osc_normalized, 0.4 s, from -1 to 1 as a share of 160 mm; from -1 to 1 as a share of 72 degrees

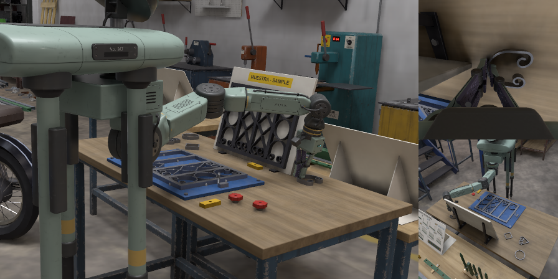R 845 -170 863, 4 21 -98, -20 -96 -21, 5. Base. Camera -737 -1017 1359, 76 61 -22, 63 -78 4

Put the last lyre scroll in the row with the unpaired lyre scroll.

[-0.027, 0.003, 0.175, 0.000, 0.000, 0.000, 1.00, 0.000, 0.000, 0.000]
